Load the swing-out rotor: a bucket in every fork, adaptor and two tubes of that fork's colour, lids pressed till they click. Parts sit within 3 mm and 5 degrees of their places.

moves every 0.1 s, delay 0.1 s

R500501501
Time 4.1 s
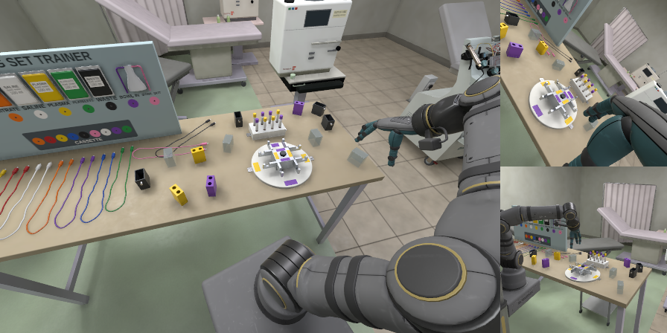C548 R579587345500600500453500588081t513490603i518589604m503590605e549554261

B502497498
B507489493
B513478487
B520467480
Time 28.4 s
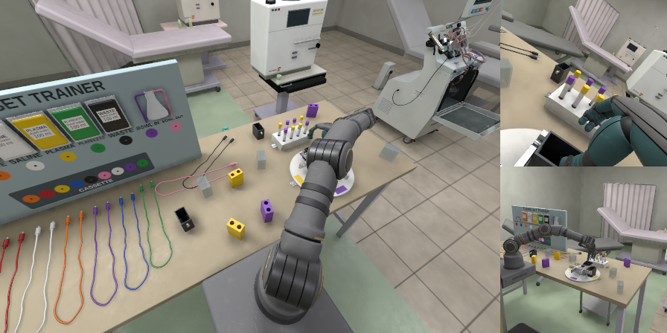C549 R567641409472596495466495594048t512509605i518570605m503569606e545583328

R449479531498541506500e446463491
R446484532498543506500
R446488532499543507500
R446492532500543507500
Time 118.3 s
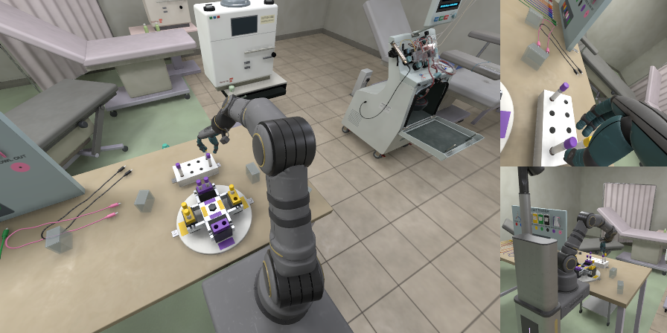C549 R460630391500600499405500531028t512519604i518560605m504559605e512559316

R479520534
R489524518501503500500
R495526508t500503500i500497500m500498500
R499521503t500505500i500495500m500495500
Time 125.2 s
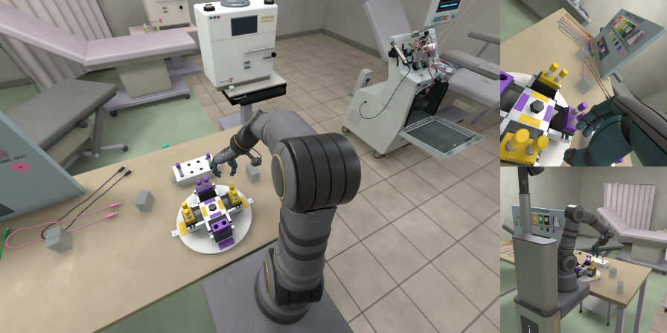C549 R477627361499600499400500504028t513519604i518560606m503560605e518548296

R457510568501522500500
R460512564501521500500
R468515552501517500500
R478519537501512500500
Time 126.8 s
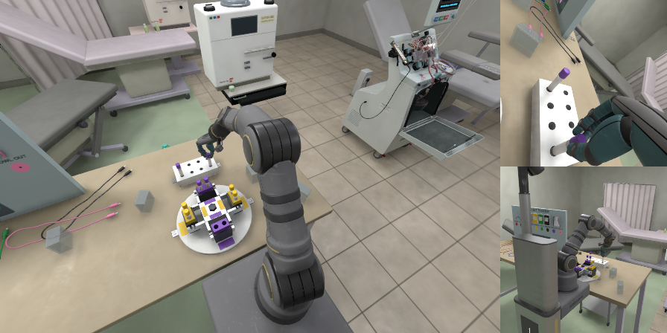C549 R459639389500600500406500535011t513526604i518548605m504551605e509560317

R501476500t501508498m500498499
R500466500
R503463499m500497499
R512467496500501500500
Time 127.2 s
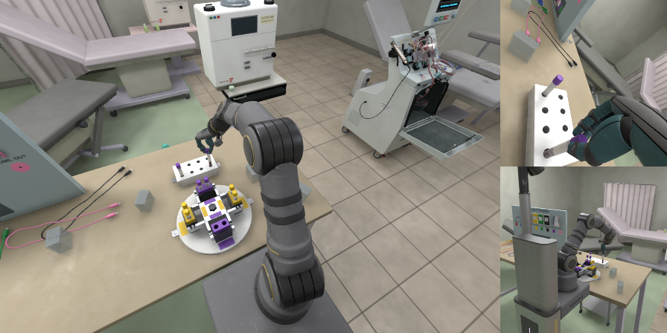C549 R459632389500600500406500535009t513528604i517548605m503551605e510558315

R525475493500502500500
R545482487500504500500
R561485483500505500500
R572487479500505500500
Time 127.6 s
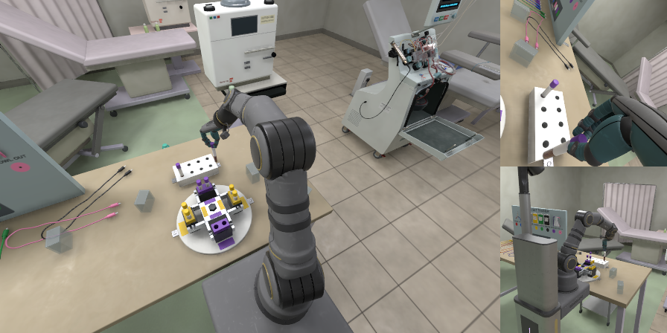C549 R471623386500600500408500539009t513527604i517548605m503550605e515552306

R577488477500506500500
R579489477499506500500t500509497i500494498
R580489476499506500500t500510497i500493498
R579490476499506500500t500511497m501497499
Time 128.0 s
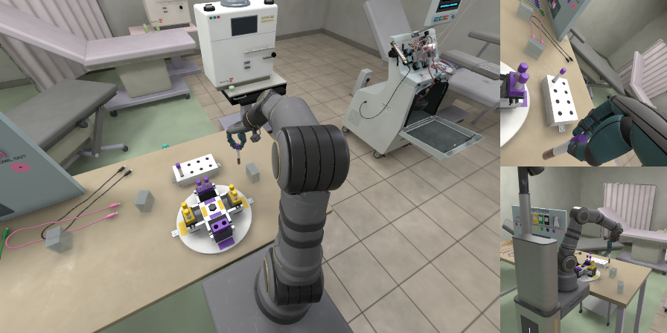C549 R492619379500600501410499544009t513528604i518548605m503550605e519548298

R580490476499506499500i499492497m501496498
R580491476500506499500t501510497i499493497
R580492477499506499500m500495498
R579493477499506500500
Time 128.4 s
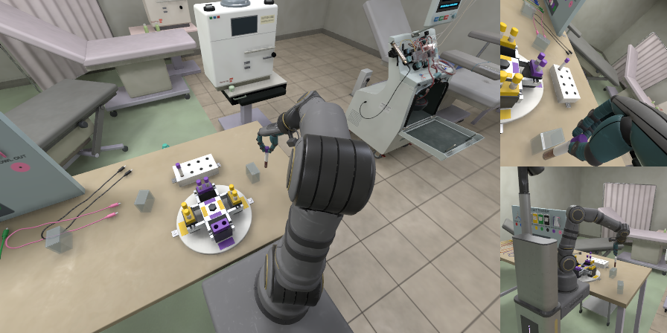C549 R521615371500600501414500551008t512528604i518546605m504551605e524546288

R574494478499506500500
R561496482
R545498486500503499500
R526500492
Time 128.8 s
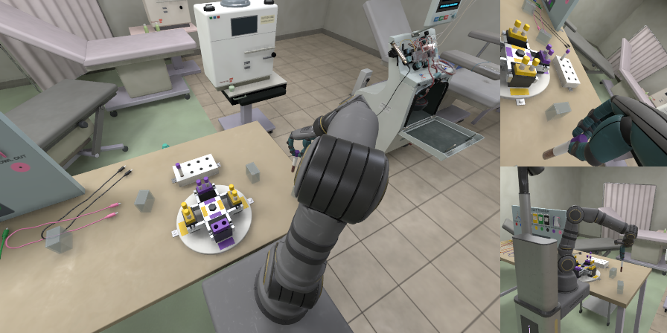C549 R540613365499600500416499555008t512528604i518546605m503550605e526546288

Rt502507498i500496499m500497499
R504501499
hold
Rt501507498
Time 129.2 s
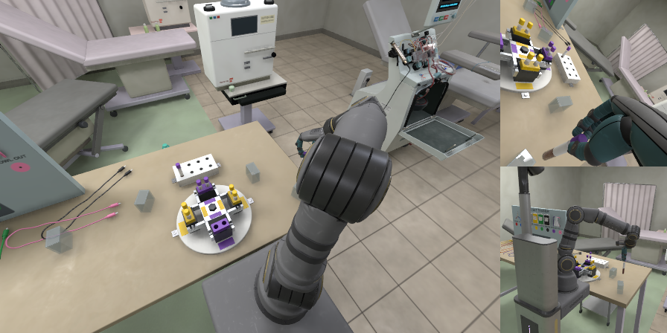C549 R545613363500600500417500556008t513528604i518547605m503550605e527546288

hold
B500503500
B499511499
B498523499
B496535498
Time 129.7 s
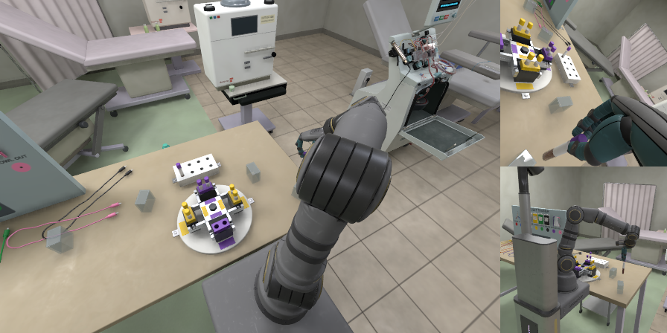C549 R543613362500600500417500556008t513528604i518547605m503550605e524546286

B495545498
B494554497
B494561497
R499501500 B494566497
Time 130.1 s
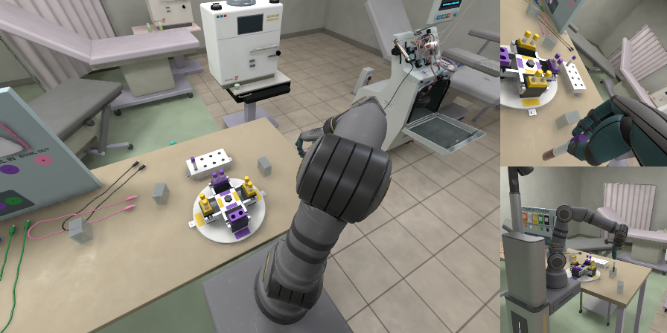C549 R541614362500600500417500555008t513528604i518547605m503550605e523547287

B493568497
B493569496
B493567496
B494564497
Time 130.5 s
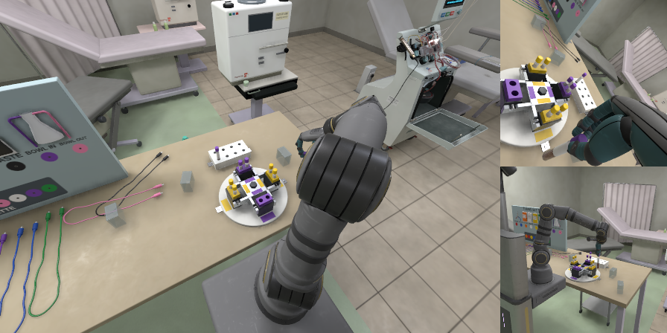C549 R539615359500600500417500556008t513528604i518547605m503550605e518548282

B494558497
B495551497
B496541498
B497530499
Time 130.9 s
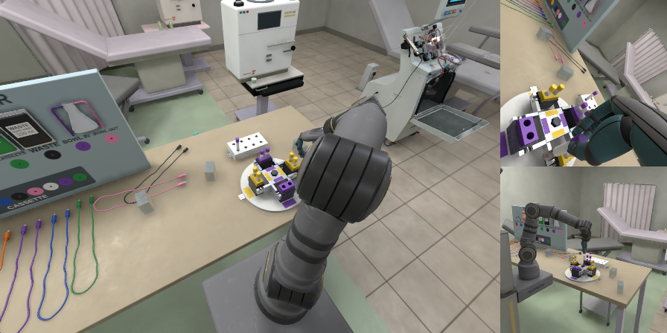C548 R544613363500600500417500556008t513528604i518547605m503550605e526546288

B498519499
hold
hold
hold
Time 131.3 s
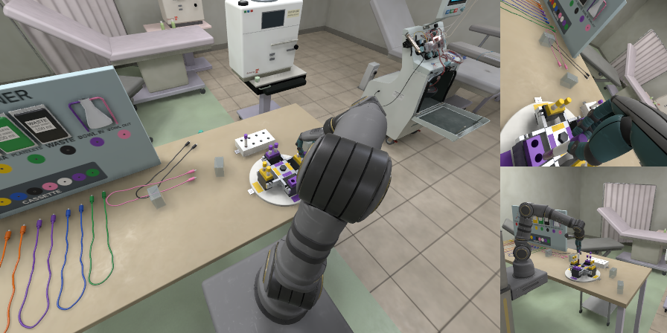C548 R540611363500600500417500555008t513528604i518547605m503550605e522544288

Rt499507498m501496498
hold
hold
R500509500500500502500
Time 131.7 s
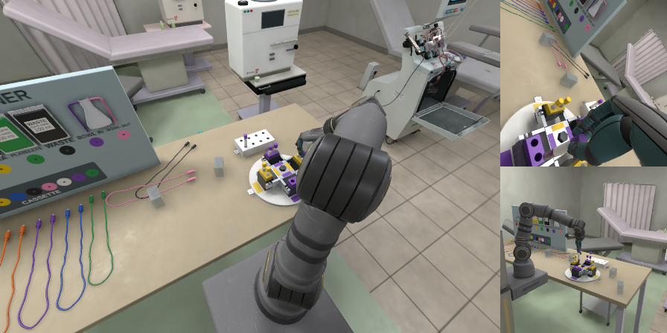C548 R540611363500600500417500555008t512528604i518547605m503550605e522544288

R500516499500501503500
R500520499
R499520499
R499521500
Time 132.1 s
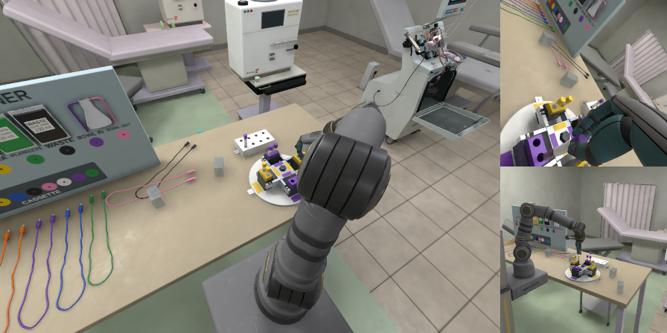C548 R540615363498600500417498556008t512528604i518547605m504550605e523544290

R500524500
R500530500
R500535500t501507498
R500536500
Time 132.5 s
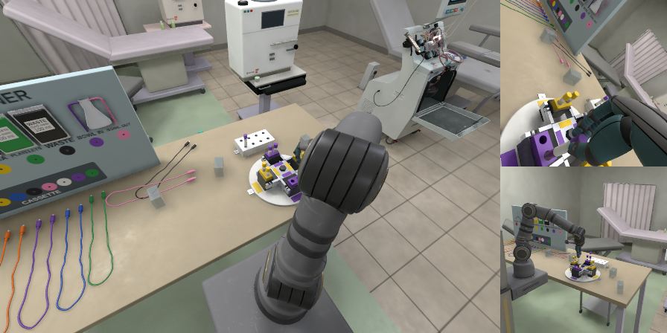C548 R539621363498600500417498556008t512528604i518547605m504550605e523544292

R500532501t501506499i500497499m500497499
R500523500t500502500i500499500m500499500
R500513500t499500500i500501500m500501500
Rt500499500i500501500m500501500
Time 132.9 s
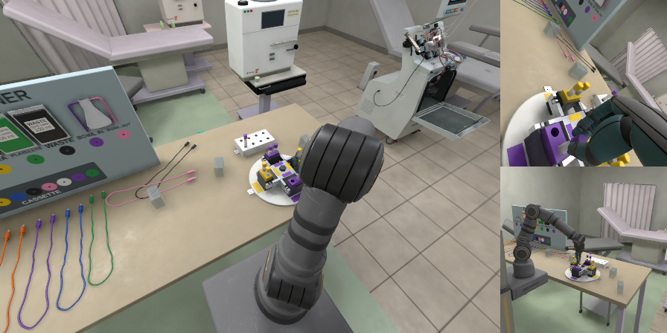C548 R539632363498600500417498556010t512527605i518547606m503551605e525546297

Rt500498500i500502500m500502500
Rt500498500i500503500m500503500
Rt500494500i500507500m500506500
Rt500493500i500511500m500508500
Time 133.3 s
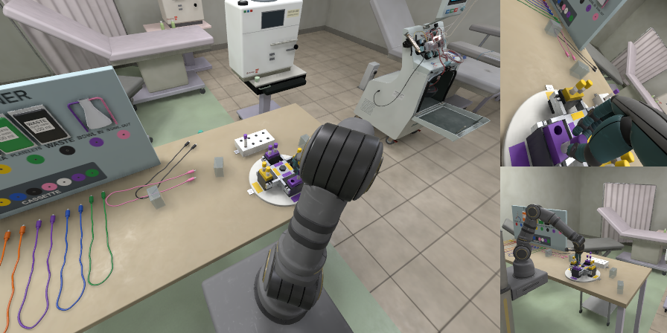C548 R539633363498600500417498556014t512525605i518550606m503554605e525546297

Rm500506500
Rt501497500i499506500m500503500
hold
hold
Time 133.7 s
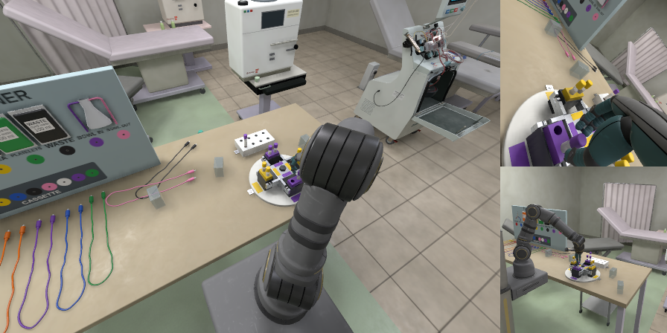C548 R539633363498600500417498556028t512519605i518560606m503560605e525546297

R500500501t500501500i500499500m500499500
R500491500t500500499
R499481501
R494476506500501500500
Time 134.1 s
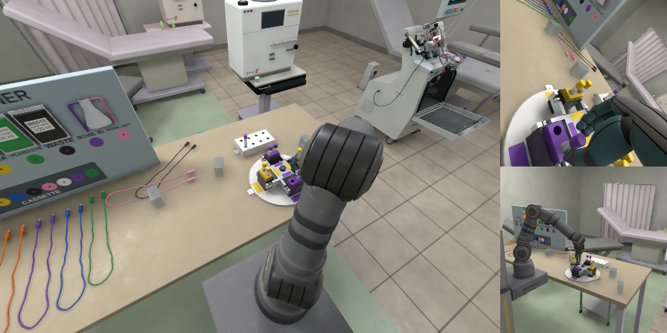C548 R539632363498600500417498556028t513519605i518559606m503560605e525546296

R486478515500504500500i500501500
R473484530500508500500t500500501
R460490544500512500500
R451495554500514500500
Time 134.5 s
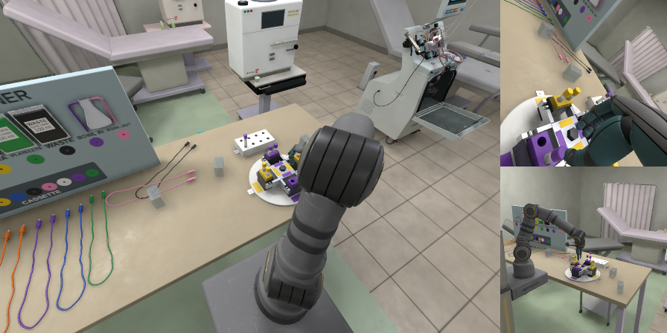C548 R536625367498600500419498559028t513519604i518560606m503559605e523545294

R446498559500516500500
R444501561500517499500
R443503562501517499500
R443506562501517499500
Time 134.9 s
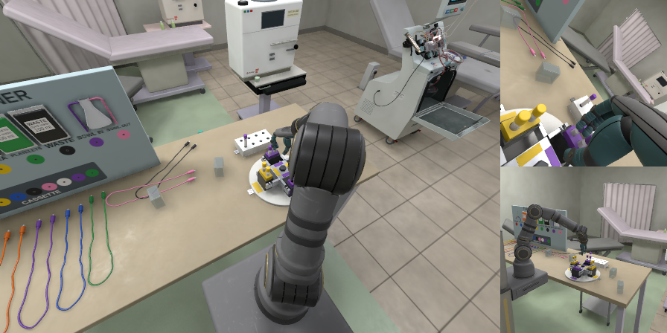C548 R520623384499600500430499571028t513519605i518560606m503559605e520547299

R443507562501517500500
R444510561501517500500
R447512558501516500500
R456514548501513500500
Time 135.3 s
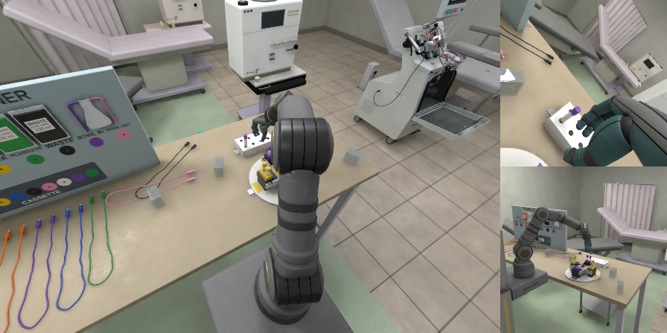C548 R500625407499600499446500584028t513519605i518560606m503559605e512554314

R467514535501510499500
R481511521
R491507510
hold
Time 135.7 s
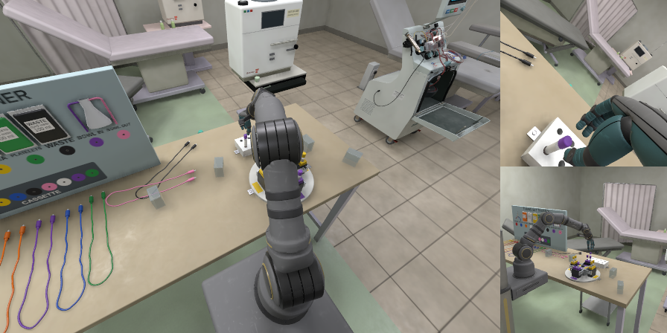C548 R490629417500600500455500589028t513519605i518560606m503559605e507560320

hold
hold
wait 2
R502509500
R503516500499501501500
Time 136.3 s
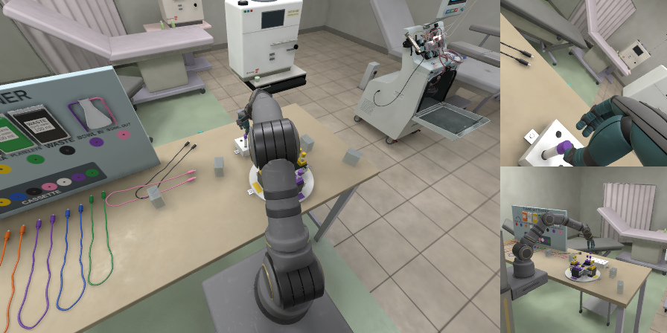C548 R490629418500600500456500590028t513519605i518560606m503559605e506561321

R503522499
R501523500t500504500i500496500m500497500
R500517500t500507500i500494500m500495500
R500511500i500494500m500495500
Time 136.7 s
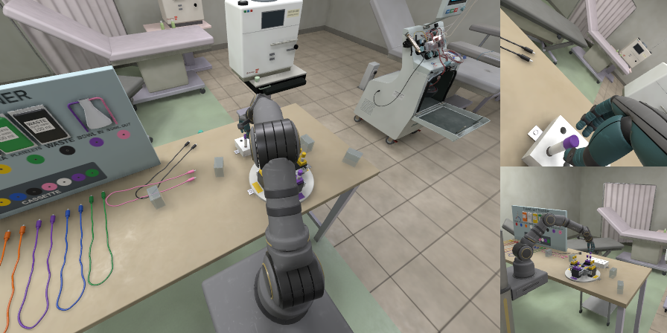C548 R490635418500600499456500590025t513521605i518558606m503558605e507562322

Rt500506500i500493500m500495500
Rt500506500i500494500m500495500
Rt500505500i500494500m500495500
Rt500502499i500498499m500499500
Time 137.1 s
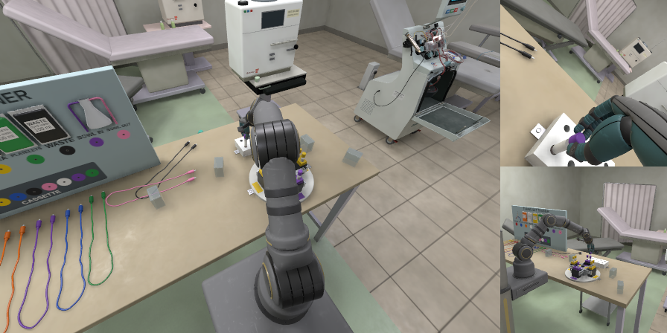C548 R490637418500600500456500590012t513527605i518551606m503552605e507562323

Rt500506498i500496498m500500499
Rt501510496i500494497m500499498
R500495500t501512496i499493497m500497498
R500484500i499492498
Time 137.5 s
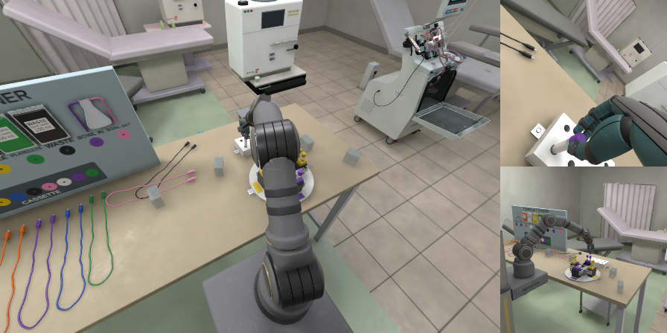C548 R490637418500600500456500590010t513529605i518550605m503552605e507562323

R501470500
R501457499
R504447495500498500500
R509439487500496500500
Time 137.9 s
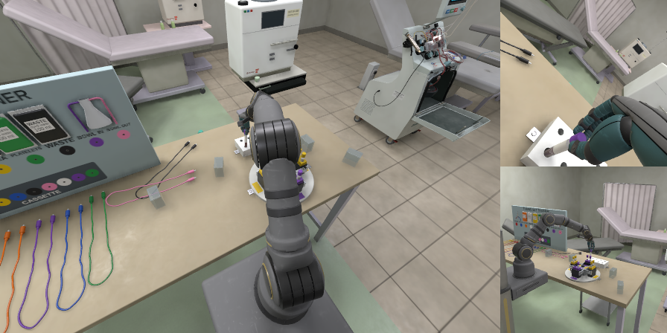C548 R490629418499600500456500590009t513529604i518550606m503551605e507560321

R519440475500493500500
R530448462500490500500i500492497
R538463450500487500500
R544478442500485500500
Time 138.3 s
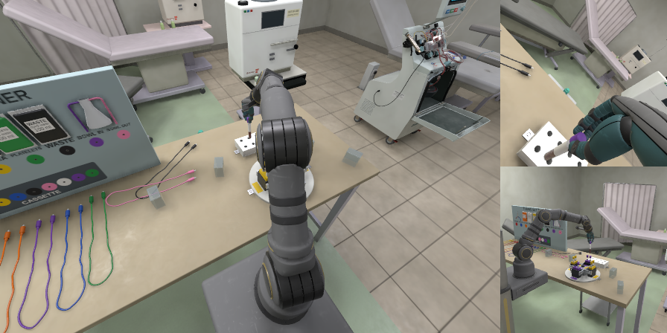C548 R495610411500600500451500587009t513529604i518550606m503551605e510554312

R547492437500483499500
R549503435500483499500
R549511434499483500500
R549516435499483500500
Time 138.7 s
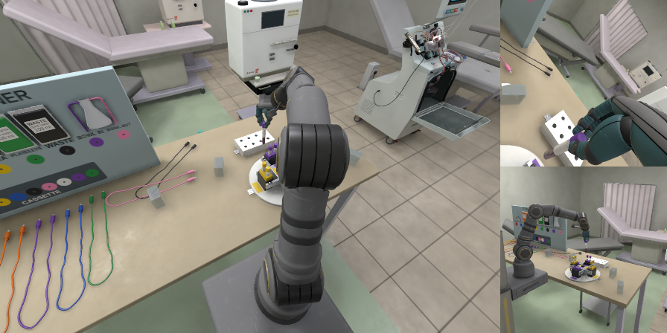C548 R512605390500600501435499576008t512529604i519549605m503551605e518545294

R548519436499483500500
R547521438499483500500
R541521445499485500500
R532520457499488500500
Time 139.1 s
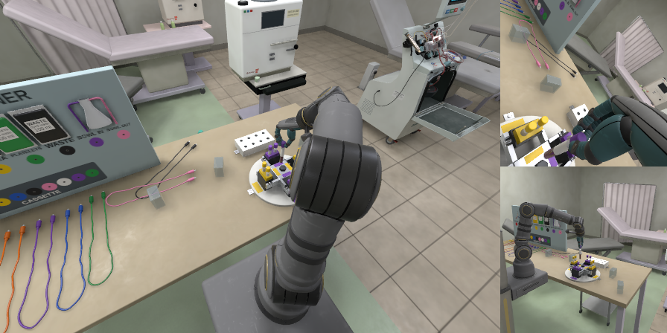C548 R527610369500600501422500563008t512529604i519549605m503551605e520543285

R521515471499492500500
R511510485
hold
Rt503511496
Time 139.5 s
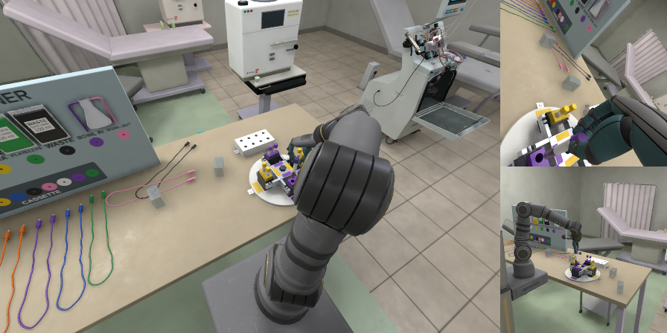C548 R534615360500600500417500556008t512529604i519549605m503551605e521543284

hold
hold
R501506500500500501500
R502511499500500503500
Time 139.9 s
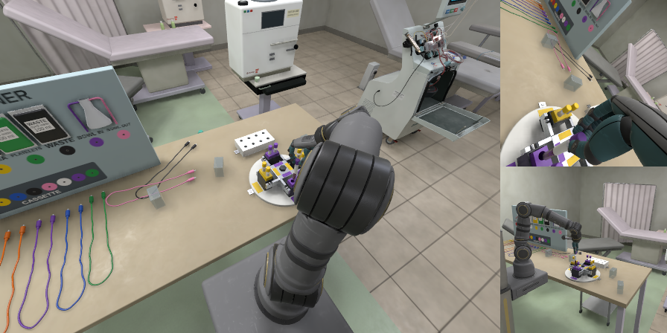C548 R534615360500600500417500555008t513530604i519550605m503551605e521543284

R502518499
R501524499t501510497i498492497
R500531500
R500535500
